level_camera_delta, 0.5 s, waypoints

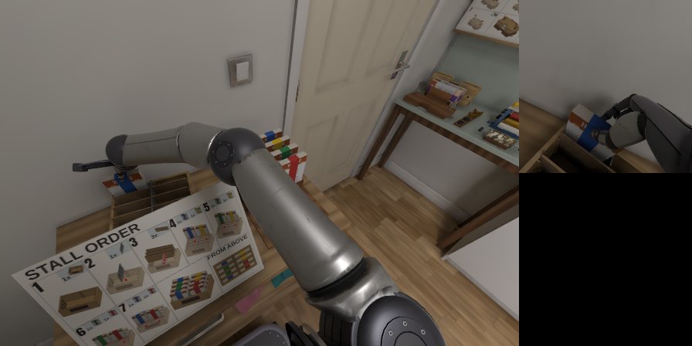R -404 470 403, -36 92 -12, -37 -2 93, 6, tips 13 27 104, 13 54 105, 5 37 52, -9 36 46. Base. Head -29 49. Camera 649, 0 75 66, 100 0 0

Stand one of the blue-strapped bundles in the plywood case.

R500506500500500500499t500499500i500501500m500500500r500500500 B500500500
